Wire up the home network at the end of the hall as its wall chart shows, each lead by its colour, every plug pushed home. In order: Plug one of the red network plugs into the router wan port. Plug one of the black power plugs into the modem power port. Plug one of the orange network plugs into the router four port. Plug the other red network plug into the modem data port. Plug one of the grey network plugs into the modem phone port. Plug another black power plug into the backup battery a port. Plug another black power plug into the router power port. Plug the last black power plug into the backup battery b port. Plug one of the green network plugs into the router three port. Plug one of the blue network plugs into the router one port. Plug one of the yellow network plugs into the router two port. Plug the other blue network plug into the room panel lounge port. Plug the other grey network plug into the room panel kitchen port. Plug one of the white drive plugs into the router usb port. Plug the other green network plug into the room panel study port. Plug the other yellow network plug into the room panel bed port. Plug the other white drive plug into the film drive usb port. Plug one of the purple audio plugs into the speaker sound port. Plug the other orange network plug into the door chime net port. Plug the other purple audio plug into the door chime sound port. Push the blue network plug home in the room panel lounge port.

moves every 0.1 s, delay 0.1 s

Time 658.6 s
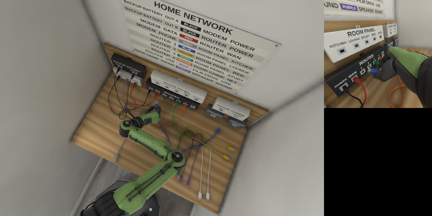C572 R487785347520568571598479493003t517534624i515560626m506545563r490543555e513754271

hold
hold
Rt500512496i503486494
hold
hold
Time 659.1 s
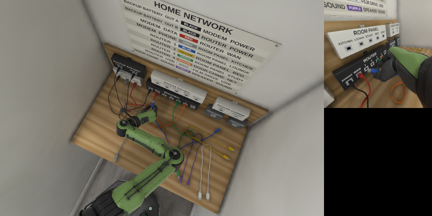C572 R484785348518568571598479495003t516534624i517560625m506545563r490543555e510754274

hold
hold
R503503501503504503500
R506507503505509507500
R510513504507514510500
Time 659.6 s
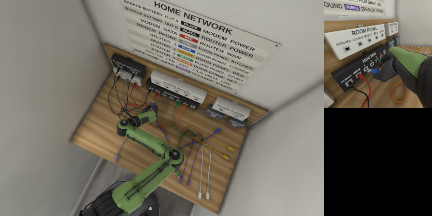C572 R486787349520566573598484488003t516534624i517559625m506545563r490543555e509756273

R513518505508518512500t502513496i501487496
R514522508507520512500
R513522511503519510500
R510515516497514507500
R507507520492509504500t502515495i502485495
